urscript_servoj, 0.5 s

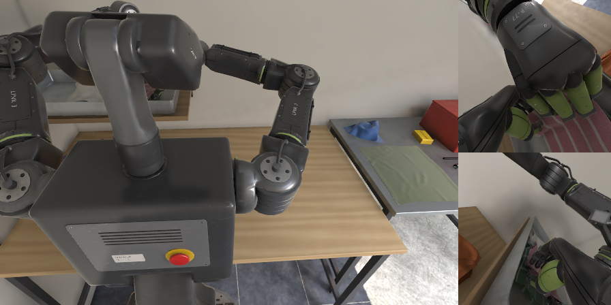R joints 103 26 -85 98 110 -39 -31, 466 101 405, 31 37 -88, -13 93 34, 17, tips 15 31 124, 21 63 125, 4 63 126, -13 63 122, -27 65 109. L joints 120 23 -103 70 115 -77 -45, 564 105 408, 24 37 -90, -10 93 35, 17, tips 15 -31 124, 21 -63 125, 4 -63 125, -13 -64 122, -27 -64 110. Torso joints 471. Base. Camera -271 -115 777, 76 -5 -65, -6 -100 1
servoj([1.7920, 0.4466, -1.4757, 1.7023, 1.9129, -0.6807, -0.5340]) # right
rq_move(210) # right
set_thumb([0.015, 0.031, 0.124]) # right
set_index([0.021, 0.063, 0.125]) # right
set_middle([0.004, 0.063, 0.126]) # right
set_ring([-0.013, 0.063, 0.122]) # right
set_little([-0.027, 0.065, 0.109]) # right
servoj([2.0870, 0.4024, -1.7925, 1.2265, 2.0152, -1.3421, -0.7940]) # left
rq_move(209) # left
set_thumb([0.015, -0.031, 0.124]) # left
set_index([0.021, -0.063, 0.125]) # left
set_middle([0.004, -0.063, 0.125]) # left
set_ring([-0.013, -0.064, 0.122]) # left
set_little([-0.027, -0.064, 0.110]) # left
set_torso([0.471])
set_base([0.000, 0.000, 0.0000])

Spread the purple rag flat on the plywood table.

servoj([1.8187, 0.4488, -1.4757, 1.6976, 1.9173, -0.7142, -0.5116]) # right
rq_move(171) # right
set_thumb([0.015, 0.023, 0.124]) # right
set_index([0.021, 0.071, 0.126]) # right
set_middle([0.004, 0.071, 0.126]) # right
set_ring([-0.013, 0.071, 0.122]) # right
set_little([-0.027, 0.073, 0.109]) # right
servoj([2.0838, 0.3988, -1.7716, 1.2069, 2.0344, -1.3498, -0.8060]) # left
rq_move(169) # left
set_thumb([0.015, -0.023, 0.125]) # left
set_index([0.021, -0.071, 0.125]) # left
set_middle([0.004, -0.071, 0.125]) # left
set_ring([-0.013, -0.072, 0.122]) # left
set_little([-0.027, -0.073, 0.110]) # left
